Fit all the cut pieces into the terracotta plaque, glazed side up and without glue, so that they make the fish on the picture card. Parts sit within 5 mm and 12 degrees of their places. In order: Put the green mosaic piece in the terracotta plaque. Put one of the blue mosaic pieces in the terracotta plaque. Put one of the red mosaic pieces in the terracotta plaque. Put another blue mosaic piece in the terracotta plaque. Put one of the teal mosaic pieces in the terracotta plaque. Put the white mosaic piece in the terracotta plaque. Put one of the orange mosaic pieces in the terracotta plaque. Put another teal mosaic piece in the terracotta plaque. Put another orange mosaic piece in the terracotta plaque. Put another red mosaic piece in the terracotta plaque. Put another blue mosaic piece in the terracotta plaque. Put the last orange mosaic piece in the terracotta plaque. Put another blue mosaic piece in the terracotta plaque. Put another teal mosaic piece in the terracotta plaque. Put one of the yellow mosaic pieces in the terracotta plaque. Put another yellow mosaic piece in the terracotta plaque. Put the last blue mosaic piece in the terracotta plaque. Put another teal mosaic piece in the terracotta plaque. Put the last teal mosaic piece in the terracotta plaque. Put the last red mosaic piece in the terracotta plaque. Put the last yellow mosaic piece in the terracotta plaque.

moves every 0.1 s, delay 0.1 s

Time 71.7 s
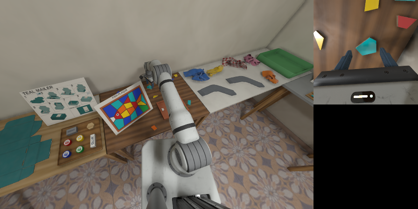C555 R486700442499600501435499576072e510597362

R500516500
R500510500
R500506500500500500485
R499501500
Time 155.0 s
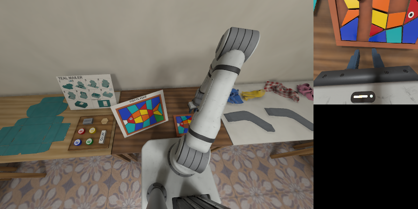C555 R576693363501600501403501475031e568545336

R445500540500476501500
R444500541500475501500
R444500540500475501500
R443500539500475500500
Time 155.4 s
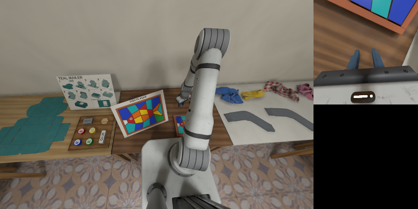C555 R554693379501600501418501443031e551548343

R442500537500475500500
R441499536501474501500
R440500533501474501500
R439499531500474501500
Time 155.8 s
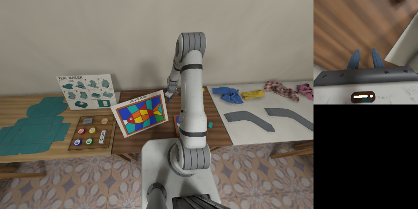C555 R530693394500600501443501418031e535553347

R437500526500474501500
R435500522500474501500
R434500516501475500500
R433499511501475500500
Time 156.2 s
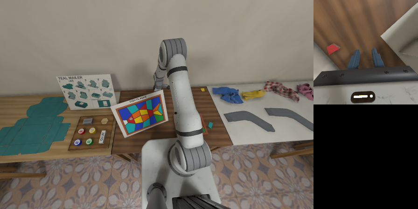C555 R504693404500600501476501403031e520559349

R432499505500475501500
R432500499500475501500
R432500493500476501500
R434500488500478500500
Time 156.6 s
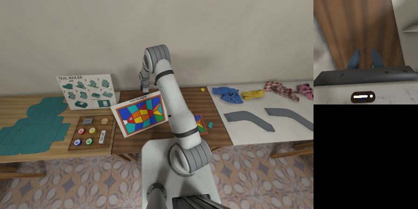C555 R477693405500600501511501401031e504565348

R444504486500482500500
R456510486500486501500
R470510490500490501500
R482507493500494501500
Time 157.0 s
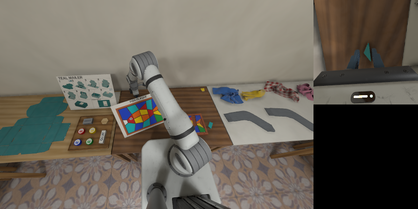C555 R455696400500600501534501406031e491570344

R492503497
hold
R500500500
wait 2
R500507500
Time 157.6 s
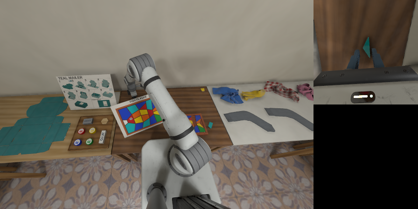C555 R452697398499600501538501407031e488572343

R500515499
R500519499
R500515499
R500510499
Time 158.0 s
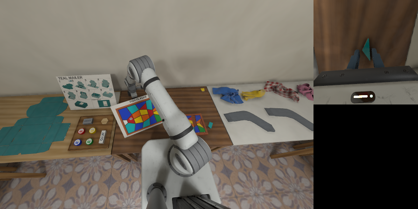C555 R452703398499600501538501407031e487576345

R500505500500500500485
R499502500
hold
hold
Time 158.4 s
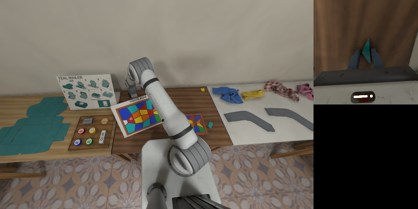C555 R452705398499600500538501407020e487577345

hold
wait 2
R500491500
R500483500
R502475501501499500500
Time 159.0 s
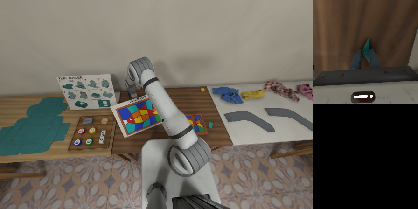C555 R452703398499600501538501407020e487576345

R507475502
R518477508500497500500
R530483514499495500500
R545491520499492500500
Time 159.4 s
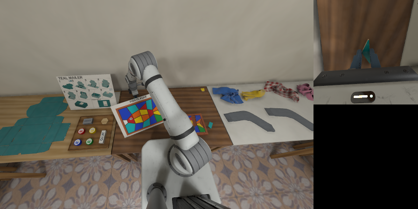C555 R457693400499600501540502409020e490569343

R555496523500490500500
R561499522500489499500
R562500519500488499500
R563500514500488499500
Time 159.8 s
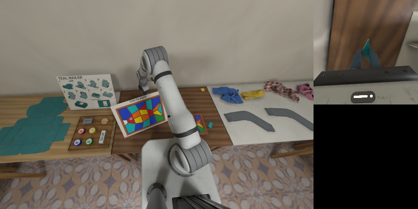C555 R479692409499600501553501415020e502566348

R564499511500487500500
R565499505500487500500
R565500501501486500500
R565500494501486499500
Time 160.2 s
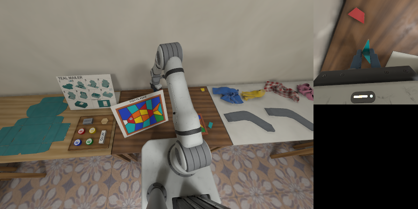C555 R505692413499600501567501426020e517564352

R564500489500485499500
R563499483500485499500
R561500478500485499500
R558499472500485499500
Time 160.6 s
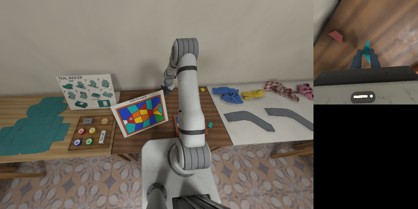C555 R531692408500600502581501442020e532559352

R556500467500485499500
R553500463500485500500
R551500459499485500500
R548499456499485499500
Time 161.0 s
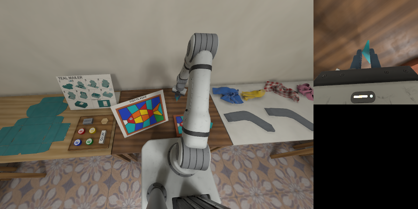C555 R556692392500600502593501463020e549552346

R545499453500486499500
R543500451500486499500
R541500449499487500500
R539500448499487500500
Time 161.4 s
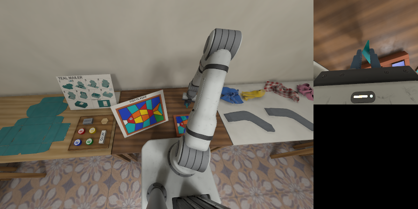C555 R574692373500600502598500482020e562547339

R537500447500487499500
R535500445500487499500
R533501445499488499500
R528504452499490500500
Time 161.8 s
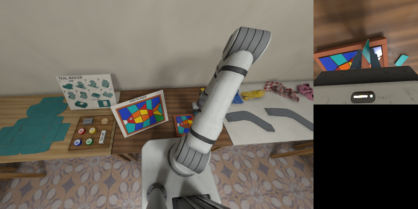C555 R587692354500600502600500497020e572544332

R521507461499492500500
R514508474500494500500
R509506484500496500500
R504503492
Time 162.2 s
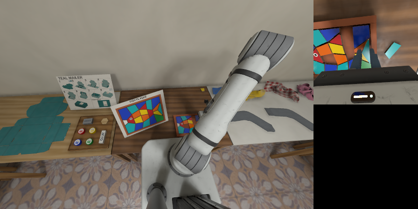C555 R595695340500600501600500508020e583544326

hold
hold
hold
R500501500
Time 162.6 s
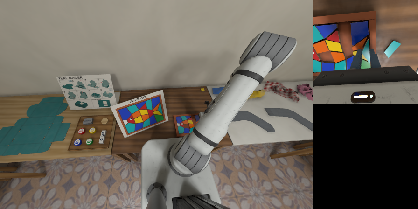C555 R595695338500600501600499509020e585545325

R500503500
R500505499
R500505499
R500506500499499500500
